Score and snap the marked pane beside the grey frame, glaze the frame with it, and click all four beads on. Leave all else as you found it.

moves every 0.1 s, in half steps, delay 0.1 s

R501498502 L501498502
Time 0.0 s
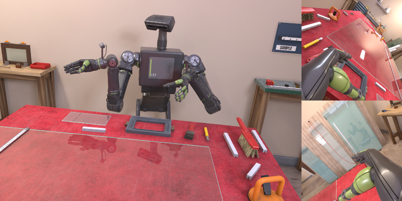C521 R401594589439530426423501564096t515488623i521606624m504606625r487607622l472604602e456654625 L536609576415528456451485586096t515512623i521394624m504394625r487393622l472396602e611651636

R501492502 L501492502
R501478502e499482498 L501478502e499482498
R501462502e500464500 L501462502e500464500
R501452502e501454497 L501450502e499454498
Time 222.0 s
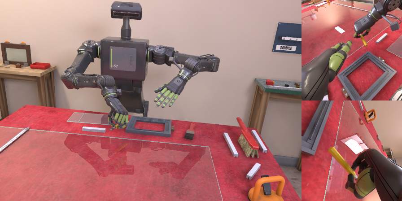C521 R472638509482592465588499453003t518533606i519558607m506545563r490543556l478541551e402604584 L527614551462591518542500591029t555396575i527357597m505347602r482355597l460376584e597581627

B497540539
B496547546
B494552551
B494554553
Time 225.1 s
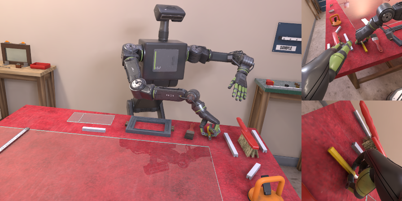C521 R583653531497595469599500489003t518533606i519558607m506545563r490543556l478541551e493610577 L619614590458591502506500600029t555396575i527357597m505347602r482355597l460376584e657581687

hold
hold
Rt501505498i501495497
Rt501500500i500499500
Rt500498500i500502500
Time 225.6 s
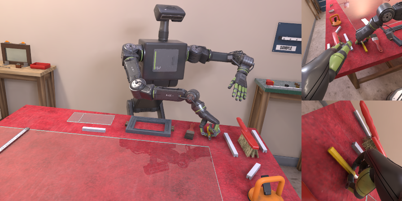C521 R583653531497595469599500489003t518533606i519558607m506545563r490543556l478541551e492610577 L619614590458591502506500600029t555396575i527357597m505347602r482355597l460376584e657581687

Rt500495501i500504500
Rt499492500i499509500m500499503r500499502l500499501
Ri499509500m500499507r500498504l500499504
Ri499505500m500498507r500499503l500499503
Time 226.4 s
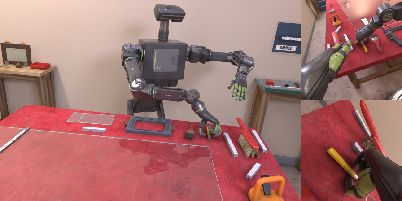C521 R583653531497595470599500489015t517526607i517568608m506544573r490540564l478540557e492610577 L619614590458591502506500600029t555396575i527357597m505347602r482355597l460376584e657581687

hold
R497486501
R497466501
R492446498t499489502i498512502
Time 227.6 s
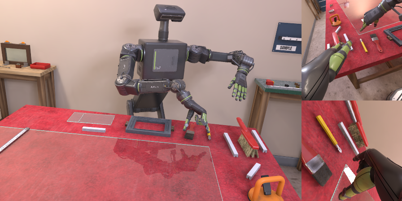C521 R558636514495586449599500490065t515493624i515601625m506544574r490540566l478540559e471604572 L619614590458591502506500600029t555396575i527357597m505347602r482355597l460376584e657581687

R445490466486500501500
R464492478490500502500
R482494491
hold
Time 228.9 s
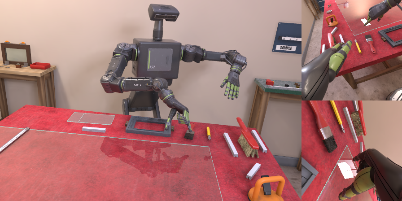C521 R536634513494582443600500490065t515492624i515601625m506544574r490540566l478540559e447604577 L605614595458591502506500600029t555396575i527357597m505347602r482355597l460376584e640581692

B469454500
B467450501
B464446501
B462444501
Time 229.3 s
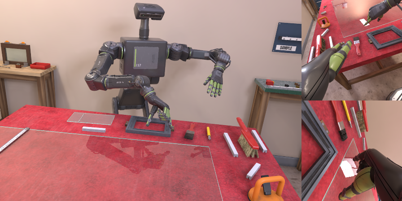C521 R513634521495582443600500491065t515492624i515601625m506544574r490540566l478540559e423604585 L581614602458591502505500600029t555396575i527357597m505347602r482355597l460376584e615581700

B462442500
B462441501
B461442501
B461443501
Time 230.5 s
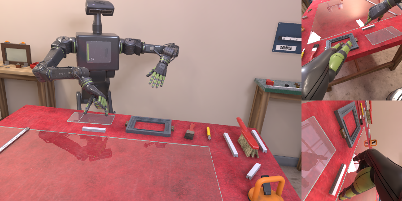C521 R437634543495582443600500491065t515492624i515601625m506544574r490540566l478540559e350604606 L505614625458591502505500600029t555396575i527357597m505347602r482355597l460376584e541581722

B490485501
B495493500
hold
hold
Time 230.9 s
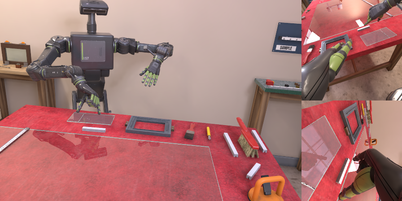C521 R431634545495582443600500491065t515492624i515601625m506544574r490540566l478540559e345604608 L499614627458591502505500600029t555396575i527357597m505347602r482355597l460376584e536581724

hold
hold
hold
hold
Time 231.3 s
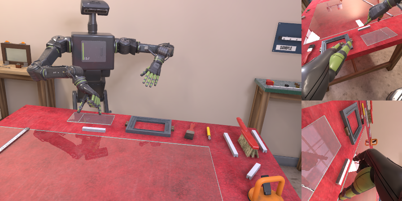C521 R432634545495582443600500491065t515492624i515601625m506544574r490540566l478540559e345604608 L500614627458591502505500600029t555396575i527357597m505347602r482355597l460376584e537581724

hold
hold
R493508508
R488518514
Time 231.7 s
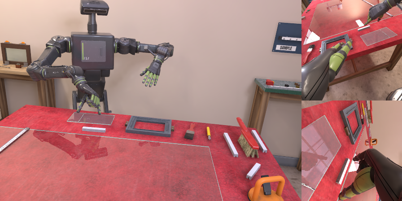C521 R432634545495582443600500491065t515492624i515601625m506544574r490540566l478540559e345604608 L500614627458591502505500600029t555396575i527357597m505347602r482355597l460376584e537581724

R489514512500498500500
hold
R497498501
hold
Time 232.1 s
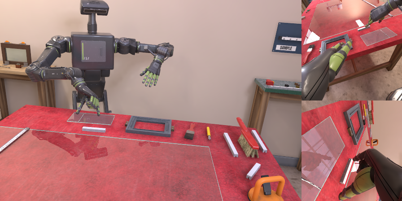C521 R430637547495582443600500492065t515492624i515601625m506544574r490540566l478540559e343606609 L500614627458591502505500600029t555396575i527357597m505347602r482355597l460376584e536581724

R497502501
R496522500500502500500
R493542496500504500500
R493550496498504499500
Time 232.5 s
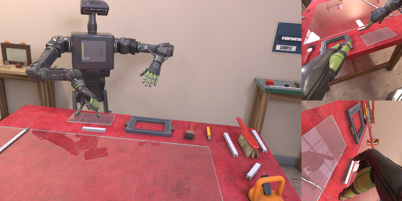C521 R430640547495582443600500491065t515492624i515601625m506544574r490540566l478540559e343607609 L500614627458591502505500600029t555396575i527357597m505347602r482355597l460376584e536581724

R494544499
R496532500500502500500
R497518501
R499508502
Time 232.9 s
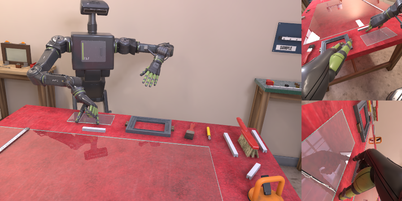C521 R429650546493582443599500489065t515492624i515601625m506544574r490540566l478540559e343612611 L500614627458591502505500600029t555396575i527357597m505347602r482355597l460376584e536581724

R499502502
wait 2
R498500508
R499502515
R498502529
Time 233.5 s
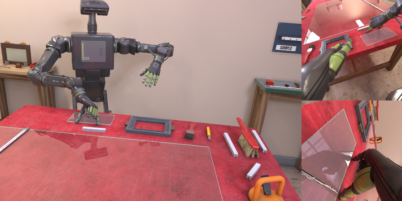C521 R429650546493582443599500489065t514492624i515601625m506544574r490540566l478540559e343612611 L500614627458591502505500600029t555396575i527357597m505347602r482355597l460376584e536581724

R498502540t502501500i501500500
R501500548
R500500550
R501500548t504500500i502499500
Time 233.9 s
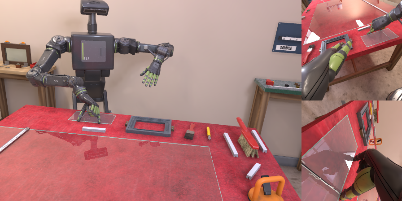C521 R430650555493582443599500489065t513493624i514601625m506544574r490540566l478540559e340615613 L500614627458591502505500600029t555396575i527357597m505347602r482355597l460376584e536581724

R501500548
R501500548
R500500546t504500501
R498492533i501500501
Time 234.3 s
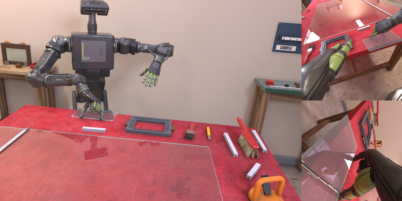C521 R431650565493581442599500489065t514492624i515601625m506544574r490540566l478540559e339618615 L500614627458591502505500600029t555396575i527357597m505347602r482355597l460376584e536581724

R497478521
R497452510501500498500
R498432504t499500500i499500500
R498428504t498500500e504464480
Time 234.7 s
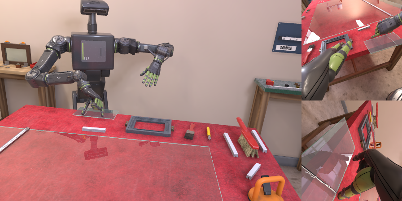C521 R431646569493582443599500489065t518493625i516601625m506544574r490540566l478540559e338617615 L500614627458591502505500600029t555396575i527357597m505347602r482355597l460376584e537581724

R499438506
R499462506t498500500
Rt499500500
hold
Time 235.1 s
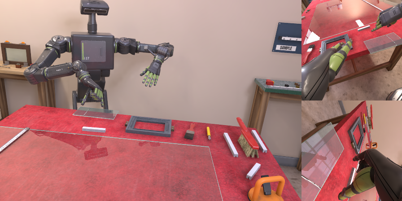C521 R431633570494582443599500489065t515492624i515601625m506544574r490540566l478540559e339611611 L500614627458591502505500600029t555396575i527357597m505347602r482355597l460376584e536581724

hold
Lt503502501i499501502m500500501l500500499
Lt518518510i498506507m500506506r500502502
Lt522546529i496520518m499516514r502511510l501503503
Lt501574543i496528522m499534520r503518515l505507508
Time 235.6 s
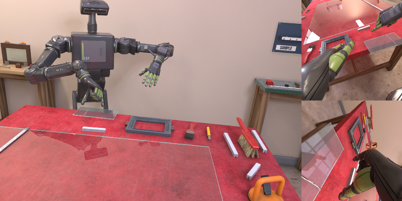C521 R431633570494582443599500489065t515492624i515601625m506544574r490540566l478540559e339611611 L500614627458591502505500600039t572413585i525364605m505354609r483359601l461378587e536581724

Lt458590540i496528518m499532515r504524517l509514513
Lt444572523m500528509r503525514l509514512
Li499510504m500516503l506510508
Lt478518497i500503501r501512504
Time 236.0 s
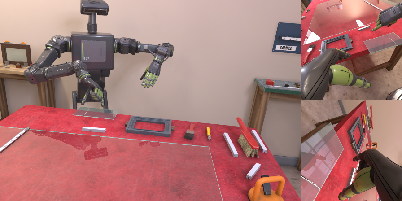C521 R431633570494582443599500489065t515492624i515601625m506544574r490540566l478540559e339611611 L500614627458591502505500600096t526504625i521394624m504391625r487388620l471394601e536581724

Lt490508497l501502501
Rm500500501
Rt500499500i502501500m499501512r500499505l501499501
Rt500497499i504503499m498510532r499502525l502496514 Lt499501500
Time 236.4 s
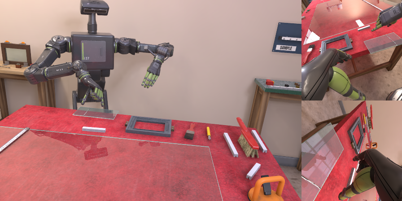C521 R431633570494582443599500489065t515492624i515601625m506543575r490540566l478540559e339611611 L500614627458591502505500600096t516512623i521397625m504394625r487393621l472399604e536581724

Rt500496499i505504499m498539546r497527550l500509538
Ri504504499m498559537r497560548l493541547
Rm500544518r499558528l492563529
Rm500525502l494554505
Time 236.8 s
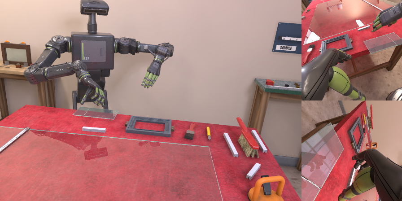C521 R431633570494582443599500489096t515489623i521605625m504596626r487590623l474575610e339611611 L500614627458591502505500600096t515512623i521397625m504394625r487393621l472399604e536581724

Rt500499500m500511500r501515499l499525495
Rm500507500r500509499l500510495
Rm500504500
hold
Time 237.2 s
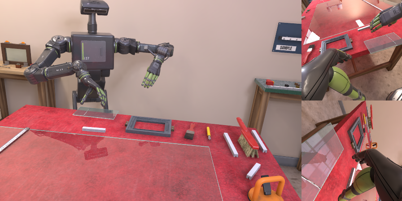C521 R431633570494582443599500489096t515488623i521606624m504606626r488606622l472603603e339611611 L500614627458591502505500600096t515512623i521397625m504394625r487393621l472399604e536581724

hold
hold
R494494506493494505500t500516501i500488501m500488499r500488500l501491504 L489496499499510490500t500483501i500510500m500512500r500513500l500511505
R492492514487490511500 L478496495496522477500i500511500
R488490521482484515500t500514501i500487500m500488500r500489500 L466496491493532467500t500486501i500511500m500512500r500512500l500511504
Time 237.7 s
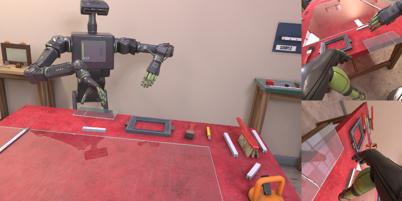C521 R431633570493580440600502492088t515496624i521598626m504600625r488600622l472599605e339610611 L499614627463593503510501600086t515503624i521403626m504401625r487401622l472405607e537581723

R487490525478480520500t500512500i500489500m500487501r500489500l500493503 L461496488493540459500t499488500i500510499m500512500r500512500l500512501
R486488526475478521500t500513500i500488500m500488500r500489500l500482503 L458496489492544457500t499486500i500512500m500512500r500513500l500512500
R486490529475478521500t500512500i500488500m500488500r500489500l500481502 L460498490492546457500t500488500i500512500m500512500r500512500l500511500
R484494530474480522500t500511500i500488500m500488500r500489500 L460500490491548458500t500490500i500512500m500512500r500512500l500511500
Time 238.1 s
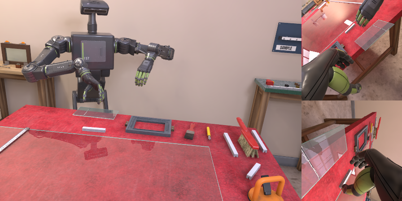C521 R428630576492566425598519507053t515514624i521581625m504583625r488584622l473580609e336607610 L491614624497600503543498590051t515484625i521419625m504417625r487418621l472422609e537585709

R484494530474480522500t500509500i500488500m500488500r500488500l500489500 L459502491493548459500t500491500i500512500m500512500r500512500l500505500
R484494530474480522500t500509500i500488500m500488500r500488500l500494500 L461502492493546459500t500491500i500511500m500512500r500512500l500504500
R484496530474480522500t500508500i500495500m500495500l500495500 L461504492492548461500t500499500i500501500m500501500r500505500
R483498532474482522500t500503500i500496500m500495500r500494500l500498500 L461506492491548463500t501492498i500505499m500502499r500504500l500504500
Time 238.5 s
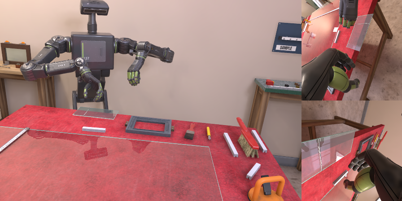C521 R425629582494549413591538516028t515525625i521567625m504569625r488570622l472570609e334605610 L484615621527596492570486570029t515475625i521432625m504430625r487432622l472429609e534587696

R483500532473482524500m500499500r500496500l500498500 L461508492491548463500t500499500i500502500m500501500
R481500531473484524500t500505498i500495499m500497499 L463508493489550462500t501491498i500506499m500504499e489496458
R481502531475486525500t500501500i500499500m500499500 L464510494489550462500t500500501i500501501m500503501
R482504533474486527500t500507498i500496499m500498499 L464510494491550463500t500496499i500502500m500501500
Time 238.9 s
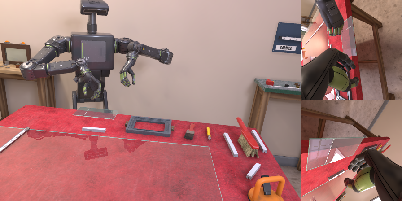C521 R422629588498530405580558517021t515529624i521564625m504566625r488566622l472568609e334604609 L477617619546583470585468543021t516470623i521435625m504432625r487434621l472432609e532587687

R482504536474488527500t501513497i500494498m500497499 L464512494490550465500t501490498i500506499m500502500
R481506535476490528500t500499500i500502500m500499500 L466514495488548464500t500502501i500499500
R481508535478492531500m500501501 L468516496488548464500m500501500
R481510535479494534500t499491502 L468518496487550465500
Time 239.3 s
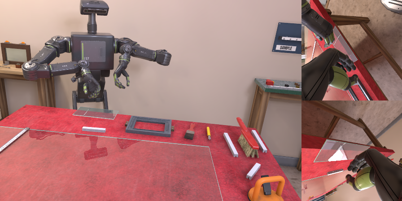C521 R418630595502513401563577511018t515532623i521564625m504565625r488566622l472568609e338604609 L470620616552566445583447515019t516469624i521436625m504434625r487434621l472432609e528588679

R482512536481496535500e544500495 L469520494487550465500
R481514535482498536500e549500495 L469522494485550465500t500501500
R482516533485500535500 L471522495485548465500
R484514530490502531500 L474520497487540470500
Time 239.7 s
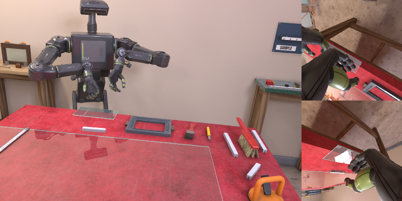C521 R415632602502502400543590503023t515528624i521566625m504566625r488566622l472568609e346604607 L464623614543547423570429495023t515472625i521434625m504434625r487434621l472432609e526589677

R488512526495502525500 L481516497490532476500
R491514525498502524500e562446484 L482514495491530479500
R487520525498504529500e594390474 L478518495487536474500
R482520524499506536500e606390490 L476526494483542468500
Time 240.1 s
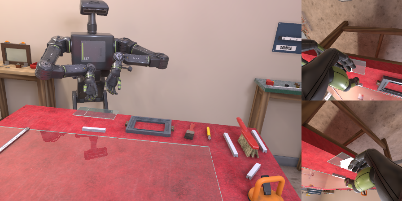C521 R413636608502499400520598499023t515528624i521566625m504566625r488566622l472568609e363594605 L458627612527530409550414486023t515472625i521434625m504434625r487434621l472432609e525592675

R480520523500506534500e584432505 L474532493481546464500
R485516519502506526500e559466512 L473532492479546463500
R489510512503504515500e532484508 L471534491478546465500
L472536489478544465500
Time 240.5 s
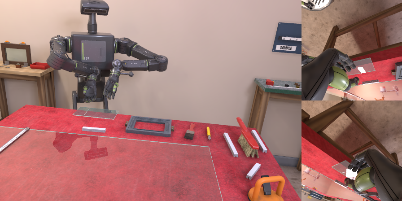C521 R410640612499500400500600500023t515528624i521566625m504566625r488566622l472568609e376585606 L452634610499511401520403489023t515472625i521434625m504434625r487434621l472432609e524596675

L475532491479538468500
L479524493482530474500
L487514495490518485500
L494504499497508494500
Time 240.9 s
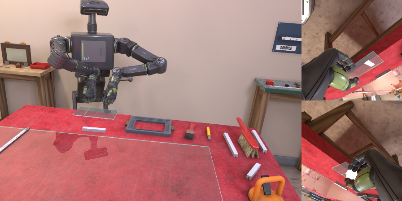C521 R410640612499500400500600500023t515528624i521566625m504566625r488566622l472568609e376584606 L447640608478500402500400500023t515472625i521434625m504434625r487434621l472432609e523599675

hold
hold
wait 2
L497496501
L496496500
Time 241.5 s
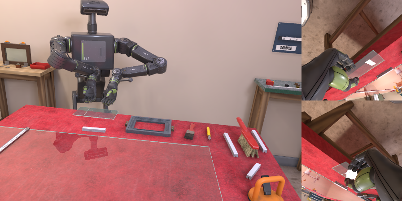C521 R410640612499500400500600500023t515528624i521566625m504566625r488566622l472568609e376584606 L447640608477500403500400500023t515472625i521434625m504434625r487434621l472432609e523599675

hold
hold
R499518493 L497518494
R501538482 L498540483499498502500
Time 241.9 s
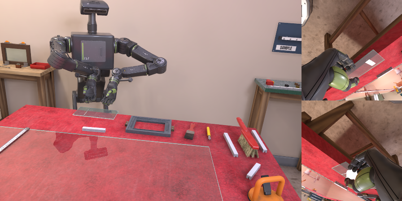C521 R410641612498500400500600500023t515528624i521566625m504566625r488566622l472568609e376585606 L446641607477500403500400500023t515472625i521434625m504434625r487434621l472432609e522599674

R502554471 L495554472
R501556464500498500500 L492556464
R499538461 L492538461
R499514461e470504493 L492516461
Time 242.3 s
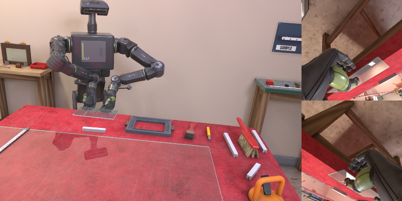C521 R410652604499500400500600500023t515528624i521566625m504566625r488566622l472568609e374588606 L445652600478500402501400500023t515472625i521434625m504434625r487434621l472432609e518605672

R500500463e461510492 L491502463
R500498466e461510492 L491498466
R500498470e466512495 L493498471
R500498479e477506496 L495498479
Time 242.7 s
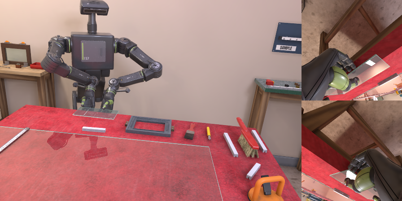C521 R410652596499500400500600500023t515528624i521566625m504566625r488566622l472568609e366591604 L443653592478500402500400500023t515472625i521434625m504434625r487434621l472432609e515605667

R499498490e488502498 L497496489
hold
hold
hold
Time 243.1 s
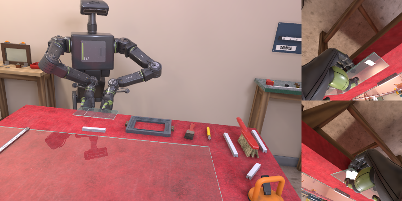C521 R410652595499500400500600500023t515528624i521566625m504566625r488566622l472568609e364591604 L443652591478500402501400500023t515472625i521434626m504434625r487434621l472432609e515605666

R497498501t500505500i500496500m500495500r500494500l500495500 Lt500494500i500505500m500504500r500505500l500505500
hold
Ri500496500m500495500r500494499l500495500 Lt500494500i500506500m500505501r500505500l500506500
Rt500504500i500496500m500495500r500494499l500495500 Lt500494500i500506500m500505501r500505500l500506500
Ri500496500m500495500r500495500l500495500 Lt500495500i500506500m500505500r500505500l500506500
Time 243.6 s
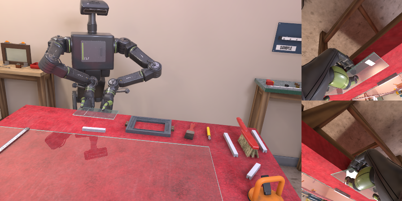C521 R410652595499500400500600500014t515532624i521562625m504561625r488560622l472563609e364591604 L443653591478500402501400500012t515466625i521439626m504438626r487439622l472438609e515605667

Rt500503500i500496500m500495500r500496500l500495500 Lt500494499i500507499m500506499r500505500l501506500
Rt500504500i500496500m500494500r500495500l500495500 Lt500500499i500507499m500506499r500505500l501506500
Rt500504500i500496500m500494500r500495500l500495500 Li500506500m500505500r500505500
Rt500504500i500495500m500497499r500498500l500496500 Lm500505500r500504500
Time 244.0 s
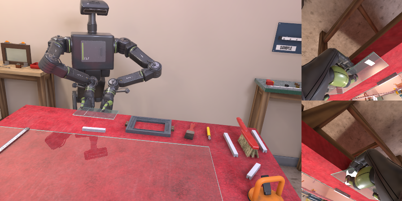C521 R410652595499500400500600500004t515537624i521557625m504555626r488554622l472556609e364591604 L443652590478500402501400500003t515464625i521447625m504446625r487446622l473446610e515604667

Rt500504500i500495500m500500499r500501500 Lt501482494i499506497m500502498r500504500l500502500
Rt500501500i500498500m500498499r500499499l501497500 Lt505460480i499517490m501507495
Rt502522491i499490495m501491496r500496498l501496500 Lt509447463i498526482m501512492
Rt506540476i499478488m501485493r501493497l501498499 Lt510449461i499528481m501513492r502510495
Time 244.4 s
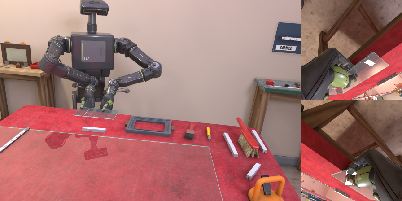C521 R410652595499500400500600500000t515538625i521554626m504554626r488554622l472553609e364591604 L443652590478499402500400500000t515461624i519449625m504448624r487448622l472448610e515604666

Rt510551460i498471482m501481489r501491496l501496499 Li499529482m500514492r502512494l501504498
Lt509450462
Ri499471482m503481489
Rt509549461l502495498
